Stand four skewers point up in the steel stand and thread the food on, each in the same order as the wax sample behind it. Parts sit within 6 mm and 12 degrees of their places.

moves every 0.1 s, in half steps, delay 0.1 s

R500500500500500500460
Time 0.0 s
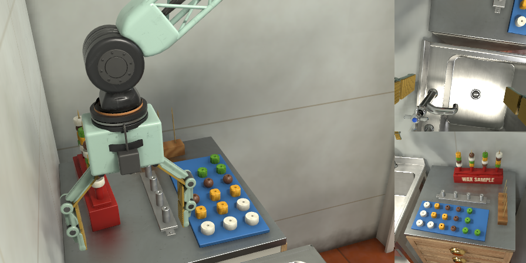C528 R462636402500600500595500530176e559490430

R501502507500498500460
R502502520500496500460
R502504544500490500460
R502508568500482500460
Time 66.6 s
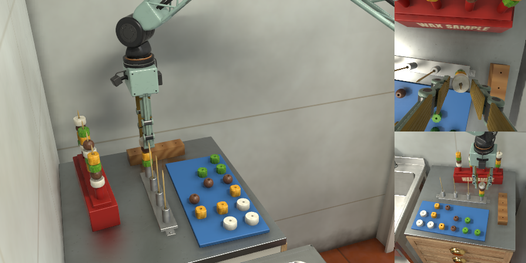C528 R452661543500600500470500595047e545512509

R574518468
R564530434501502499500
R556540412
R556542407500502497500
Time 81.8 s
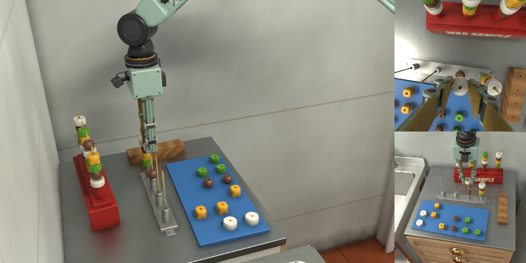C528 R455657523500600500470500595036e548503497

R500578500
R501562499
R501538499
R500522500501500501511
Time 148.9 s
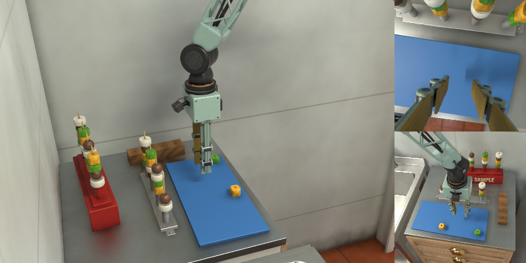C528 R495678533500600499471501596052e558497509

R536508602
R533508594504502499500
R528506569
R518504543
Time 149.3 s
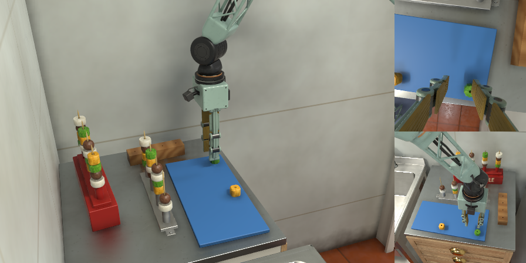C528 R502680555500600498472502596052e562499523

R506502519
hold
hold
hold
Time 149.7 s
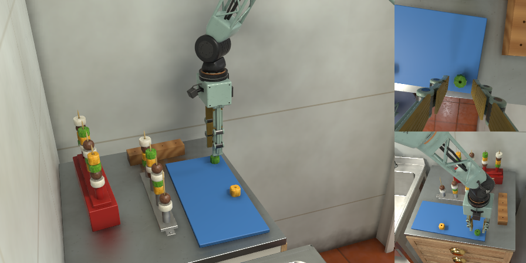C528 R504680561500600499472501596052e564500527

R500512500
R500524500
R499536501
R499540501
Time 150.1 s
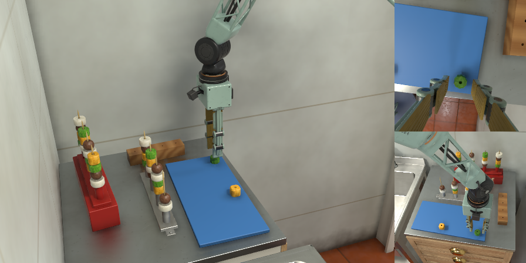C528 R505683561500600500472500596052e562501527

R500538500
R500530500
R500514500
hold
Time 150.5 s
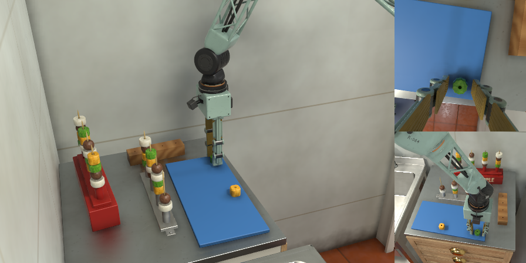C528 R504690561501600500472500596052e559506529

hold
R501500499500500500475
hold
hold
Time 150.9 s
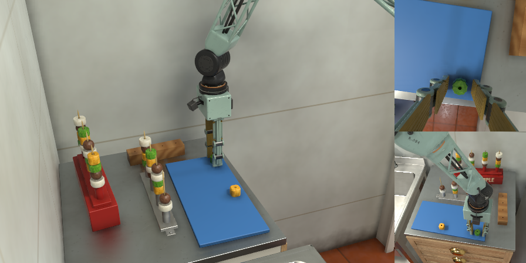C528 R504691561500600500472500596050e559506529

hold
hold
hold
R500500500500500500495
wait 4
R500484500
R499466499
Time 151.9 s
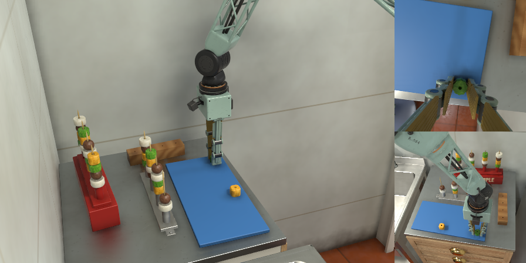C528 R504691561500600500472500596030e559506529

R495440486
R489426470
R478434439
R469454415
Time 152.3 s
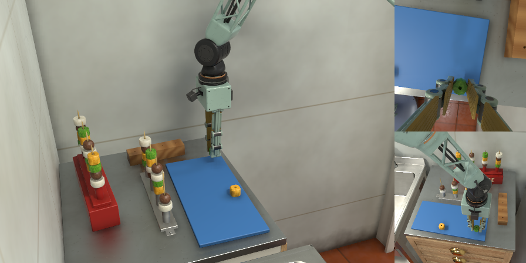C528 R503680558499600500472499596030e563499524

R463472399
R462476395499498499500
R462476395
R460478396
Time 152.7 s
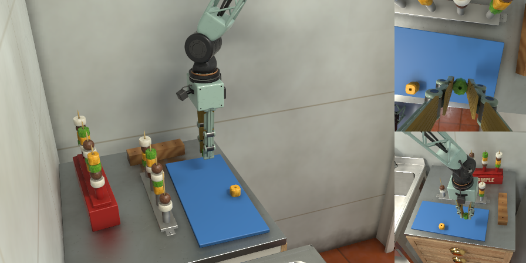C528 R497672538500600502472499596030e561493509

R462476395496498501500
R462478395
R462478395
R461478397497498500500
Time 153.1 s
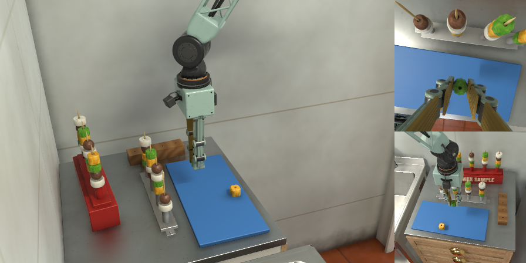C528 R489667516500600501471499596030e559490495

R461478400
R467480406
R475484431
R485490457
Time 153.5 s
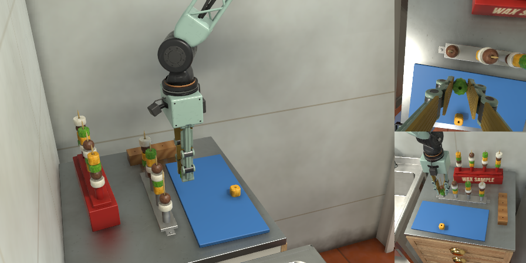C528 R481663495501600502470499595030e557489481

R493496480
hold
hold
hold
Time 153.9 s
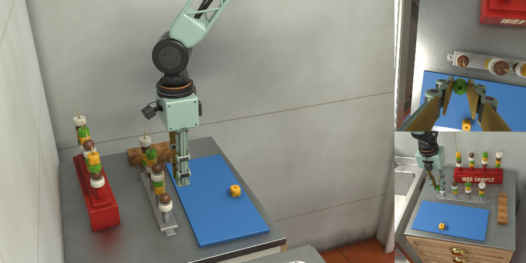C528 R479661488500600501470499595030e557489478

R497490500
R496478498
R493456498
R487440498
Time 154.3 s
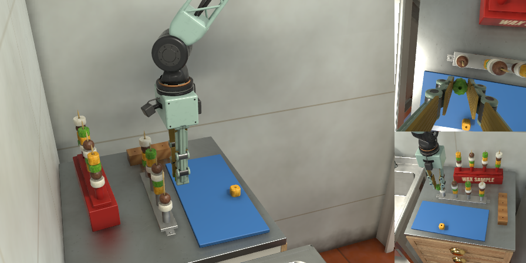C528 R479659489500600500470500595030e558488478

R482432495
R475440493
R462464488
R453488486
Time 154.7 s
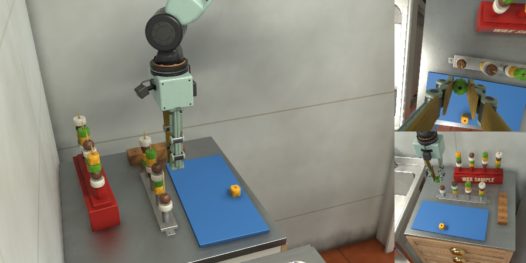C528 R475646488500600500470500595030e563483477

R460512488
R475526493
R490530498
R499534499
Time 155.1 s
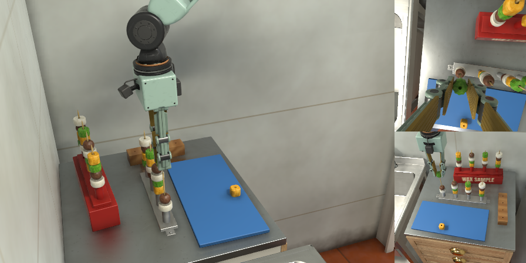C528 R468646485502600500470500595030e558488475

R501550499
R500564500
R499574501
R500572500
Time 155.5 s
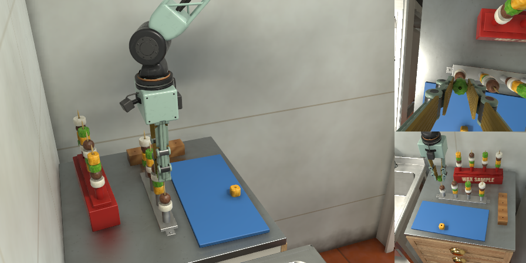C528 R468657485501600500470500595030e553492476

R500552500
R500530500500500503511
R501510499
hold
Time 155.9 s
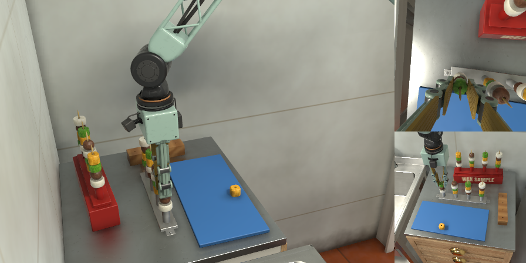C528 R467668485501600500470500595030e548498476

hold
hold
hold
R512500505
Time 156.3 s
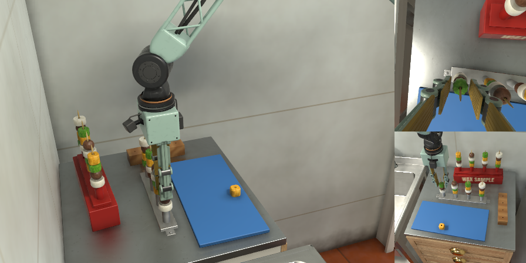C528 R468668485500600500470500595041e548498476

R528500510500500500510
R554498518
R575500527
R589508539
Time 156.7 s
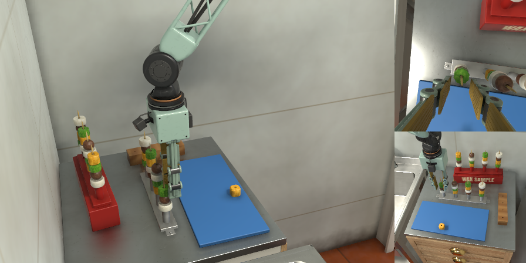C528 R475668488500600500470500595048e551495478

R590520549
R589526551500502497500
R589528554
R588526553500502497500
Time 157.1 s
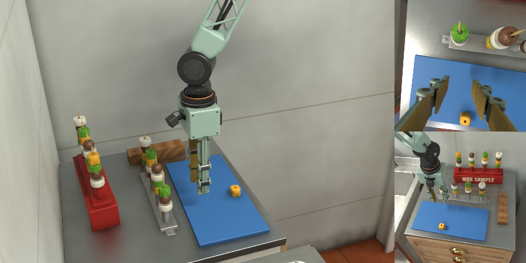C528 R494673498499600500471500596051e557489485

R586528554500502497500
R584526551
R576524545502502496500
R554518533
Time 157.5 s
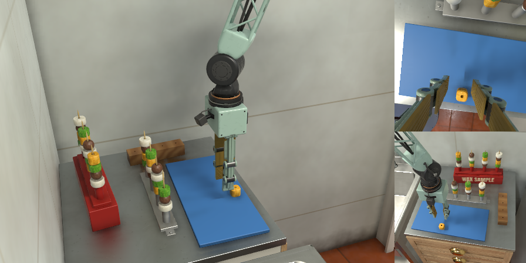C528 R512678509498600499472500596051e562487494

R534512520
R517506509
hold
hold
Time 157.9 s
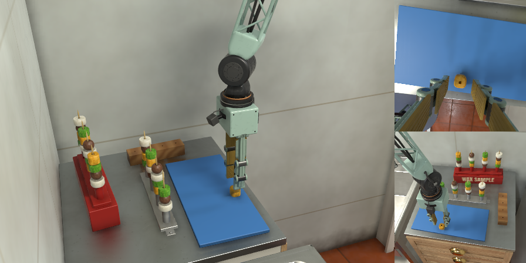C528 R518680513499600500472500596051e563487499

hold
R500510500
R500522500
R500536500
